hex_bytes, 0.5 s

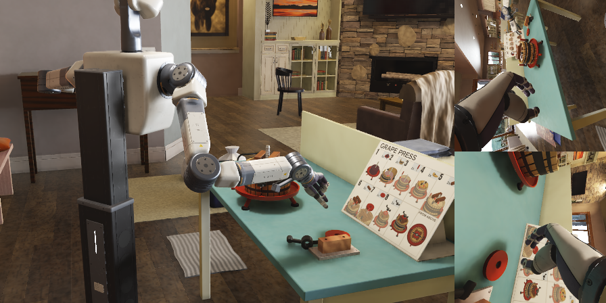R 341 595 1584, 62 78 -4, 7 -1 100, 32, tips 15 23 125, 24 70 125, 6 70 125, -10 40 66, -22 40 59. L -316 434 2188, 47 78 42, -68 2 73, 32, tips 15 -23 125, 23 -70 125, 7 -71 126, -10 -40 66, -22 -39 60. Base. Camera 714, 0 25 97, 100 0 0

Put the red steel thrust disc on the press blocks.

8B46C9B258DE7D891EAB5800800800800800800800800800800800800800800800800800800800800800AA8800800800800800800800800800800800800800800800800800800
